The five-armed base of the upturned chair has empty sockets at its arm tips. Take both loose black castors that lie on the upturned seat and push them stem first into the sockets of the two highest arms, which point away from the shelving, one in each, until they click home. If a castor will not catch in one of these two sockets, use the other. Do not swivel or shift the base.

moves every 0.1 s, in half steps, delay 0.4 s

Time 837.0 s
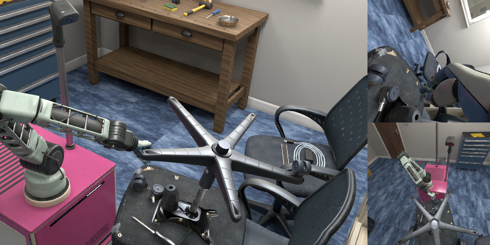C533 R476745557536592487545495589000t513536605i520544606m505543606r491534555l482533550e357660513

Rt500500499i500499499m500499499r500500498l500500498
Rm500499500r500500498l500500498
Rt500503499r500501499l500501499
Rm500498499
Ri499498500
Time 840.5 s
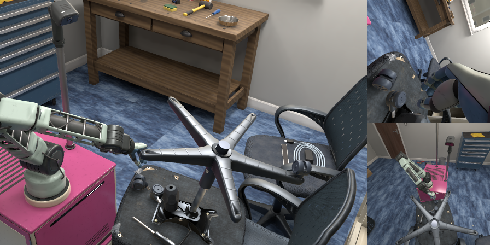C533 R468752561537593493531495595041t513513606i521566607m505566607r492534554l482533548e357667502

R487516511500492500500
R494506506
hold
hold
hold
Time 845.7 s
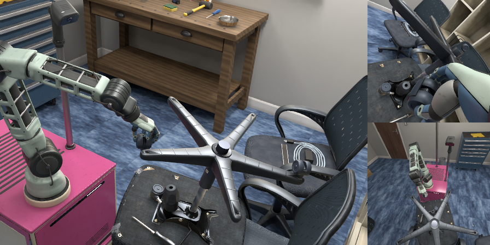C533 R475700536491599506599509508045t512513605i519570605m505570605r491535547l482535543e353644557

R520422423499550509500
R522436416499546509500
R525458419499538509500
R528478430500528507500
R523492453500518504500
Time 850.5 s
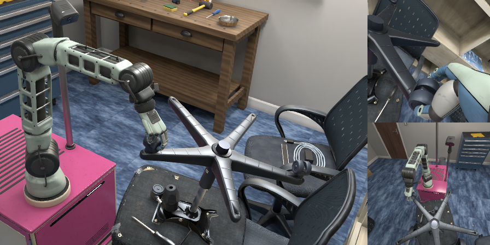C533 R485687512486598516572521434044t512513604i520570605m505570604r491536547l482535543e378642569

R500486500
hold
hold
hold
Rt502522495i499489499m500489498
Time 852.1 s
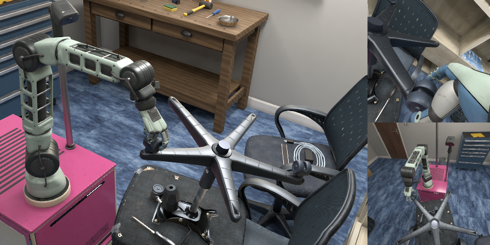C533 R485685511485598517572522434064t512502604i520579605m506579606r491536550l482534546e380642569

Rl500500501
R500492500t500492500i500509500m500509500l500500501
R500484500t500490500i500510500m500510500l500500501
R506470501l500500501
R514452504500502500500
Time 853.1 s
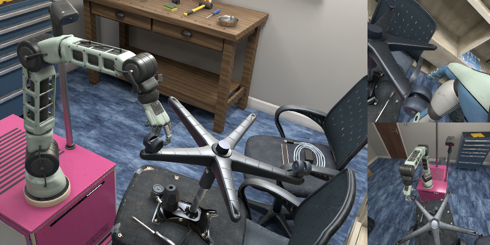C533 R489676512486598517571521433079t512493604i520585605m506585606r492534555l482533550e385643570

R501530596489540510500
R473546584488544512500
R453558575487548513500
R438568561490552513500
R432572548492552509500
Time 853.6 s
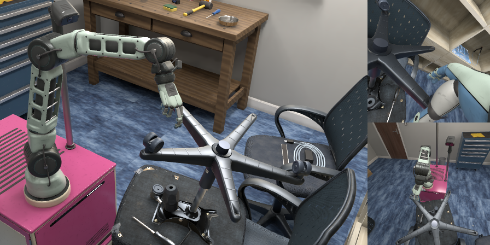C533 R496675533484598513550519415079t512493604i520585605m506585606r492534555l482533550e389643576

R429580541494552506500
R431584538495552501500
R435588535493550496500
R440590534492544490500
R447596534489540484500
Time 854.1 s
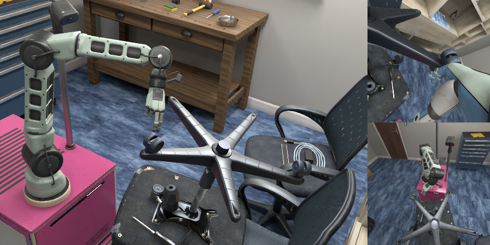C533 R480695549481597512503513401079t512493604i520585605m506585606r492534555l482533550e381642574

R458600535485536479500
R469600537484532476500
R479600539480528474500
R492596537478522475500
R502594539477520477500
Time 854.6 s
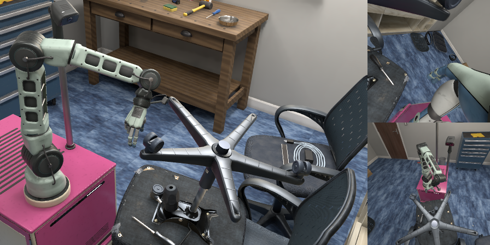C533 R466721558497600507465506407079t512493604i520585605m506585606r492534555l482533550e374642570

R511590537476518478500
R519584535476518481500e576518587
R524578533479516485500
R530568532482514487500
R531562526485514491500e567540605
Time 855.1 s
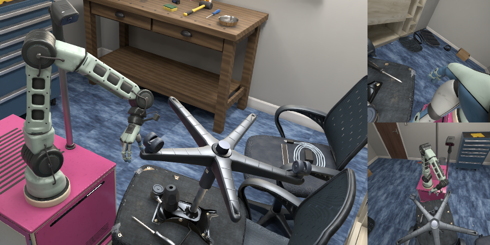C533 R465748567519597484446497416079t512493604i520585605m506585606r492534555l482533550e385643581

R534558525488514493500e557552623
R532548521491512492500e546552611
R529540515492510493500e540548585
R521528508495508497500e530538555
R515518506e519528539
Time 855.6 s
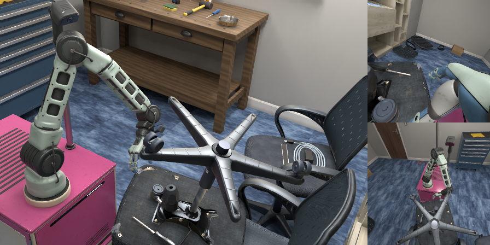C533 R473767574525591466434490426079t512493604i520585605m506585606r492534555l482533550e405653610

R508510502501502498500e507516523
Re504506509
R498498499
hold
hold
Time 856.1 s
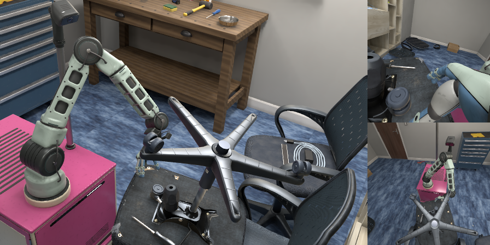C533 R479775576525588460429489431079t512493604i520585605m506585606r492534555l482533550e412663625

hold
hold
R499498497
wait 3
R503504495t500504501i499499500m500499500
R507512488500502500500t501514502i499494501m500494500r500500499l500501499e515518521
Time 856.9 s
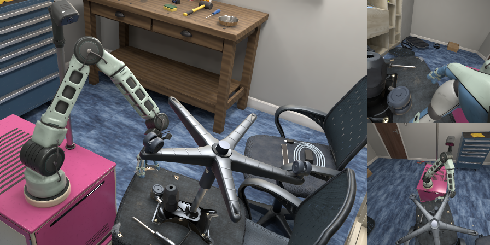C533 R479775576525588461429490431079t512493604i520585605m506585606r492534555l482533550e412663625

R514524480t500506501i500498500m500498500r500501500l501500500e524534538
R518534474500502500500t500514501i500494501m500494500r500500498l500500499e534544544
R519534472t500493498i500502499m500502499r500500501l500500501e538546541
R517530475498502499500e533544538
R515528479t500490499m500504500e527544537
R511526481500500500500e523542535
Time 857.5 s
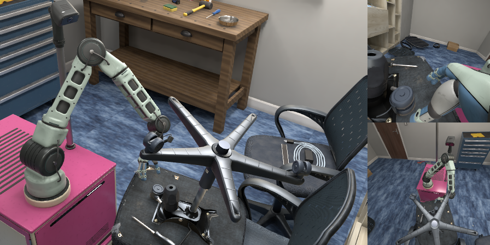C533 R482779573525588460428490432066t513502606i520581606m506581606r492534555l482533550e418669632

R509522485t500499500e520540533
R509522485t500504500i500497500m500497500e519540530
R507516488t500509502i500494501m500495500r500500499l500500499e515534525
R505510491t500502500i500498500m500497500r500500499l501500500e509524517
Rt500510501i500494501m500495500l501500499e505512508
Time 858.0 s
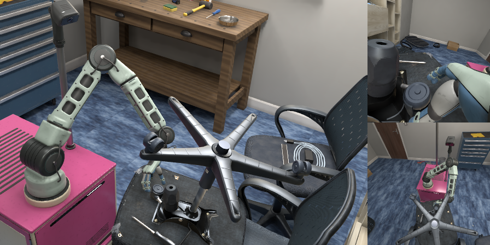C533 R486788566524588459427489433076t512495605i520583605m506583605r492534556l482533550e425681642

Rt501523499i500488501m499489500r500500498l500500498
Rt500496499i500501500m500499500r500500501l500500501
Rt500503500i500497500m500495500r500500499l500500499
Rt501518498i499489499m500488498r500500498l500500498
Rt503538491i499479497m499480495l501500498
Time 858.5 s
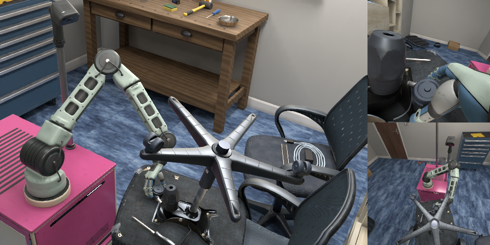C533 R488791564524588459427489433060t513505606i520576606m506578605r492534555l482533550e427686645

Rr500500498l501500498
Rt502536489i499481497m500480495r500500498l501501498
Ri499481497m500479495r500500498l500500498
Rt502536489r500500498l500500498
Rm499480495r500500498l500500498
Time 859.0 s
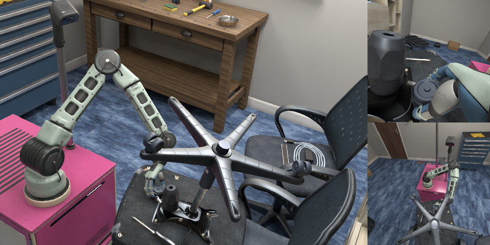C533 R488791564524588459427489432047t513511606i520570606m505572605r492534552l482533547e427686645

hold
hold
R497492501t502536489r500501498l500501499
R495484501
R492472505
R490460508500498500500
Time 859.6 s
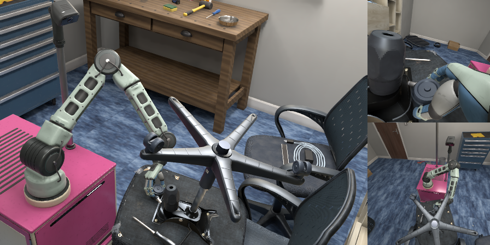C533 R488791564524588459427489433047t513511605i520570606m505571605r492534549l482534544e427686645

R485448514501494505500
R479440520504488509500r499501500l500501499
R473436533507480516500
R466430545510472522500
R462426552513468529500
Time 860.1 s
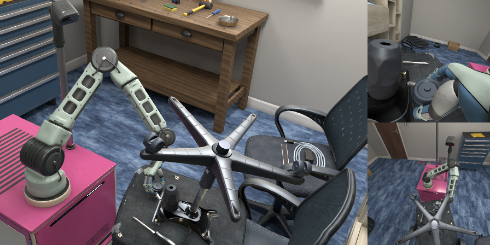C533 R486785565524588460428489432047t513511605i520570606m505571605r492535547l482534543e421680644

R462426552516470533500
R465422551519470535500
R470422547518472536500
R474420540516474540500
R479416534513474540500
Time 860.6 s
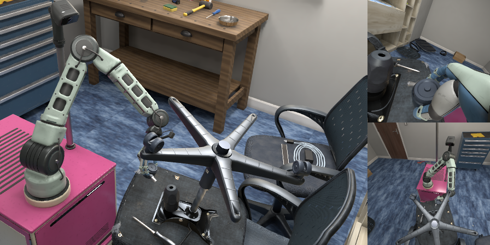C533 R478767577513595473449484416047t513511605i520570606m505571605r491535547l482535542e401661630

R483412529511472539500
R486410524510470538500
R490406517507466535500
R493404512506462534500
R496402507505460531500
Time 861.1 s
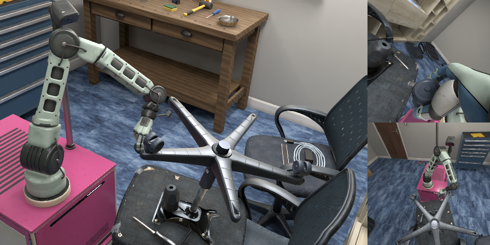C533 R470745589483598488479484404047t513511605i520570606m505571605r491535547l482535542e390649610

R500402500505458524500
R504404493505456519500
R509408489507454516500
R514408485509452512500
R517410482511452509500
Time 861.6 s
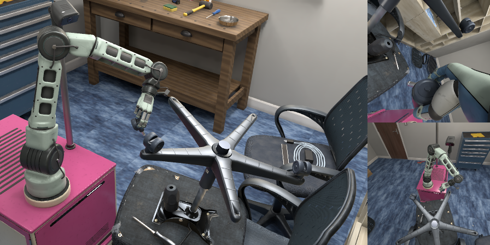C533 R468718592458589483518490402047t513511605i520570606m505571605r491535547l482535542e384644594

R522408478515452506500
R529410475516454505500
R540416472518456506500
R551422472518456506500
R562436481515460506500
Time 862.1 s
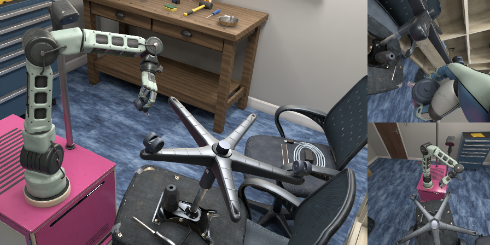C533 R472693588458586471560502420047t513511605i520570606m505571605r491535547l482535542e378642576

R568454492514468508500
R565474504510476506500e539508584
R558490509507480504500
R538498514502486504500
R521502508501494503500
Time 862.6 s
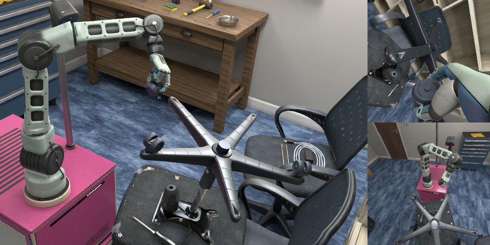C533 R486673582464588470585518451047t513511605i520570606m505571605r491535547l482535542e381642580

hold
hold
hold
hold
hold
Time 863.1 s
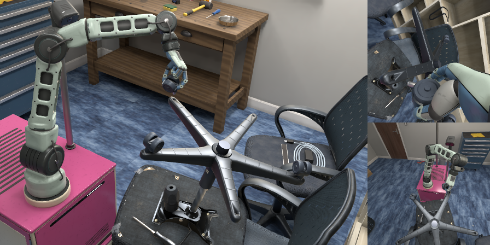C533 R498672583464588469590524463047t513511605i520570606m505571605r491535547l482535542e389645592

R498498503
hold
hold
hold
R499508509
R502518520
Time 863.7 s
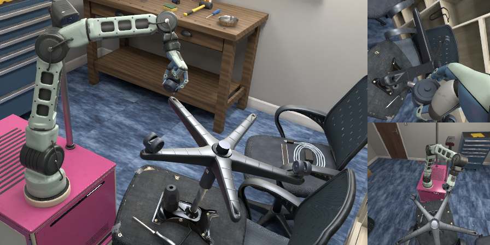C533 R497672584464588470590524463047t513511605i520570606m505571605r491535547l482535542e388645592

R502526524
R499528521
R497524512
R495516504
R493512500
R494508499
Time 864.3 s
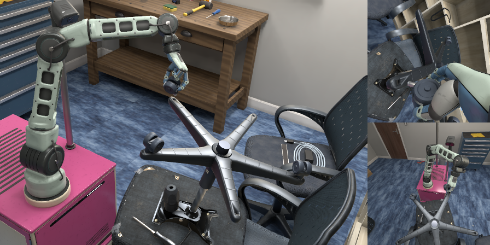C533 R498677588464588469590524463047t513511605i520570606m505571605r491535547l482535542e388645594

R496504500
R496502500
hold
hold
hold
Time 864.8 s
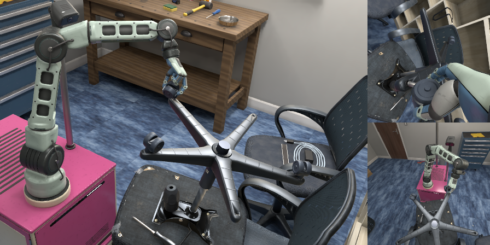C533 R497681588464588469590524463047t513511605i520570606m505571605r491535547l482535542e387645592

R500498504491498504500
R501498510481494508500
R502498515476494509500
R502500515473494510500
R502502515472492511500e515514549
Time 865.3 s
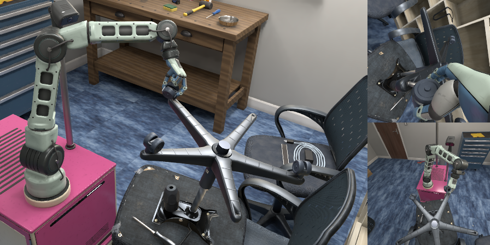C533 R497682588464588469590524463047t513511605i520570606m505571605r491535547l482535542e388645593

R502504515472492511500
R502506515472492511500
R499510513475494511500
R497516510484496507500
R494518506493498503500
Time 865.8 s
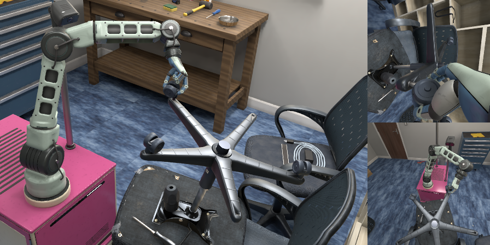C533 R498682591459574447590524463047t513511605i520570606m505571605r491535547l482535542e391648604

R495516501
R495512501
R496510500500500500500
hold
R497500498
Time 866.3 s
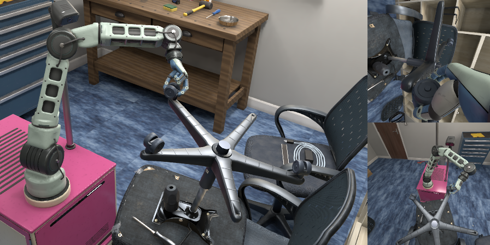C533 R498686593457563435590524463047t512511605i520569605m505571605r491535547l482535542e392649609

R498494499
R500490500
R500486500
R500488500
hold
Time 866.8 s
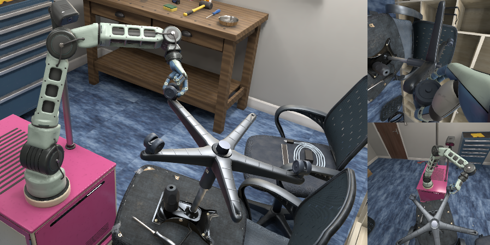C533 R498686593457562435590523463047t511510605i520569605m504570604r491535547l482535542e392649609

R498496499
hold
hold
Rt504537489i497482497m501481495r500501499
R500492500
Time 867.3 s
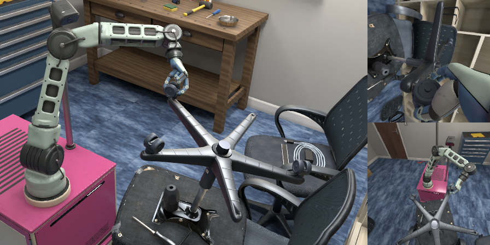C533 R498684593457563435590524463047t512510605i520569605m505571605r491535547l482535542e393650609

R500484500
R501478498501500498500
R503472495504502498500
R501472491512504496500
R497478486524506491500
R493482480531508488500
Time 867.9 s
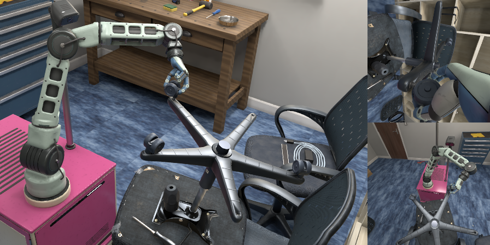C533 R499682593457563435590524463047t513510605i519569605m506570605r491536547l482535542e393650609

R493484480531508488500
R495484481529508487500
R496488484523506488500
R494492490516504493500
R496494495
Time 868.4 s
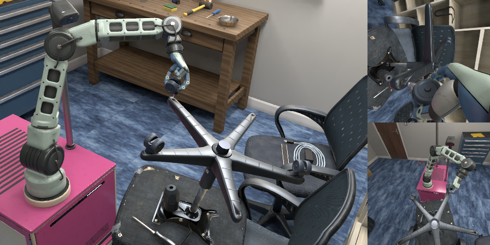C533 R499677590460578453590524463047t513510605i519569605m506570605r491536547l482535542e392647601

hold
hold
hold
R496502502
R495508504
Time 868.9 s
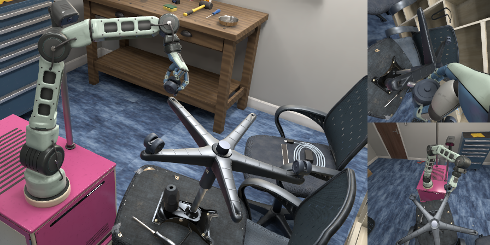C533 R498675587463586464590524463047t513510605i519569605m506570605r491536547l482535542e390646595

R495514504
R494516506
R494514506
R495512504
R495508501
R496506500t505537489
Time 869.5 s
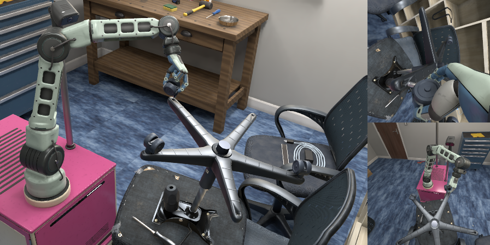C533 R498679588463586464590524463047t513510605i519569605m506570605r491536547l482535542e389645595

R497504501
R497502501e497500505
hold
hold
hold
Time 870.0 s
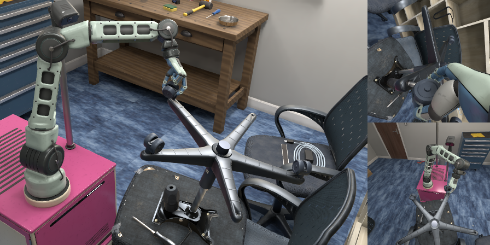C533 R497682589463586464590524463047t514510605i519569605m506570605r491536547l482535542e388645594

Rt502537489m499482496
hold
R498498499
hold
hold
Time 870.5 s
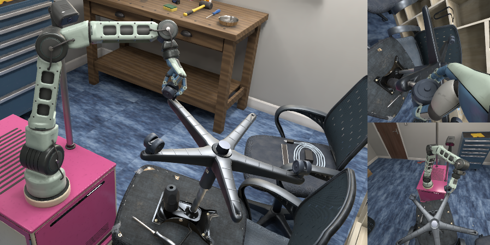C533 R497682589463586464590524463047t515510605i519569605m506570605r491536547l482535542e388645594

R502498504492498505500
R504498509483496509500t501537489i499482497
R503500514477494512500
R503502514476492513500
R502502515475492511500
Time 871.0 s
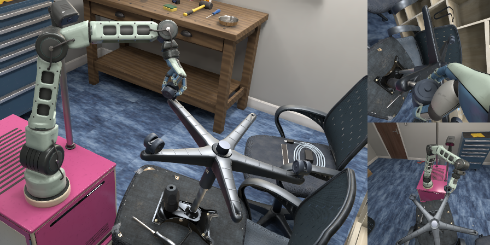C533 R497682589462584462590524463047t514510605i519569605m505570605r491536547l482535542e388645596

R501504514475494511500
R499510513478494510500
R501514510483494509500
R497516505491496507500
R495518501497498505500
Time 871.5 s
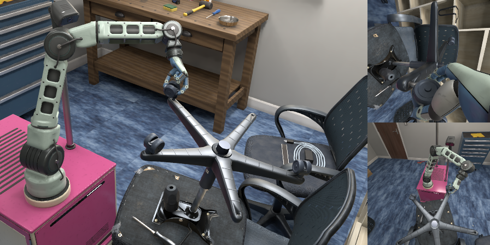C533 R498683592456569442589526463047t513510605i520569605m505570605r491536547l482535542e393649606

R496516500501500503500
R497516498
R497514498501500503500
hold
hold
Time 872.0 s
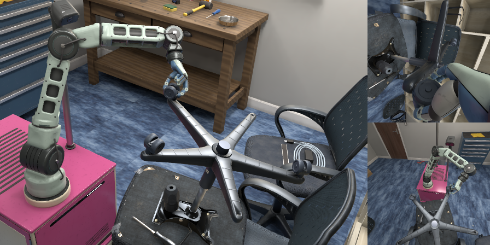C533 R498686593454562436589528464047t511509605i519568605m505569605r491536547l482535542e394650609

R498504496502500501500
R498496496
R499490497500500500500
R501484498e502502508
hold
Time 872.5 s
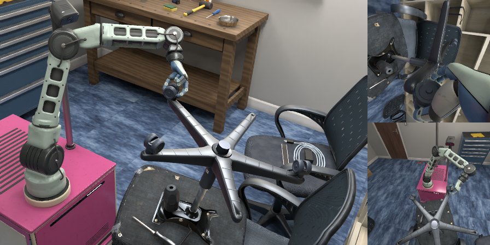C533 R498687593455562436589528464047t512508605i519567605m504568604r491536547l482535542e394650609

R501488498501502498500t499537490i498482497m498482495
hold
hold
Rt498529494i499486498m499486496
Rt499510499i500495500m500495499
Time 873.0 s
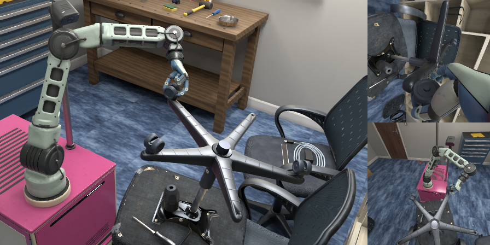C533 R498686593454562436589528464047t516509605i520568605m506569605r491536547l482535542e394650610

Rt500499500i500501500m500501500
Rt500498500i499502500m500502500
Rt499497500i499503500m500503500
Rt499497500i500504500m500504500
Rt497489499i500511500m500511500r500499504l500499503
Rt497490499i500509500m499509500r500499503l501497504
Rt497495500m499505500r500498506l500499504
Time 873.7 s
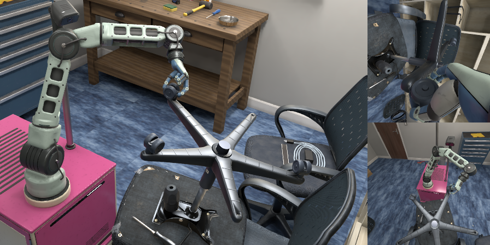C533 R499684593454562436589528463053t517506605i520570605m506571605r491536547l482535542e394650610

Rt498500500r500500503l501498503
Rt499500500i500502500m500502500r500500503l501499502
R500490500t499499500r500500502l501499502
R503480502
R507464504r500500502l500500501
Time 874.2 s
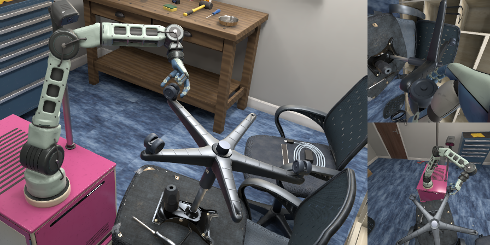C533 R499684593454562436589528463072t514496605i520581606m505581605r491534552l482533546e394650610

R510450503l500500501
R504440500504500498500r500500501
R491438495509502496500
R466440487519506492500l500501501
R445442479527510490500
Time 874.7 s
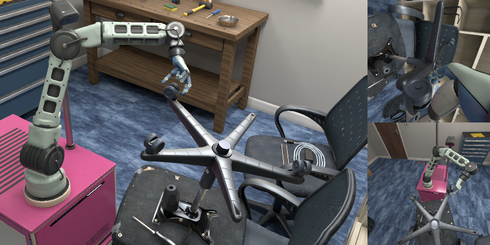C533 R500679593454562436589528463075t513495605i520583606m505583605r491534555l482532549e397651611

R435446473531510488500
R435454473531510488500
R451468480521506492500
R469480489512504496500
R486490496507502497500
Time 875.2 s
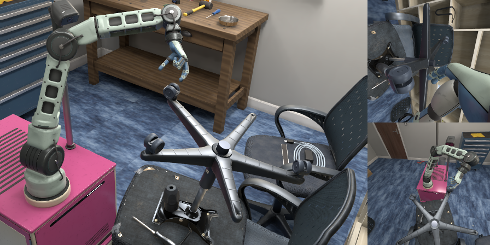C533 R493663591456574450589528463075t513495605i520583606m505583605r491534555l482533550e389646597

hold
hold
R497498501
hold
hold
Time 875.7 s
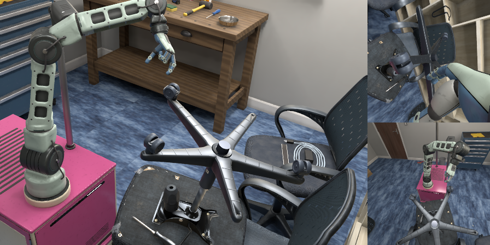C533 R484658587459584463589527464075t513495605i520583606m505583605r491534555l482533550e383643586

hold
hold
hold
hold
hold
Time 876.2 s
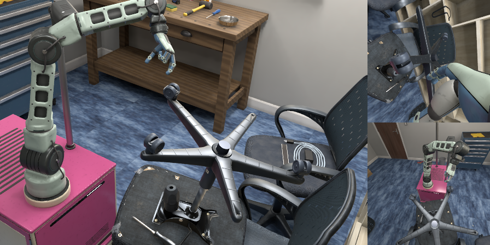C533 R484658587459583463589528464075t513495605i520583606m505583605r491534555l482533550e383643586

hold
hold
hold
hold
hold
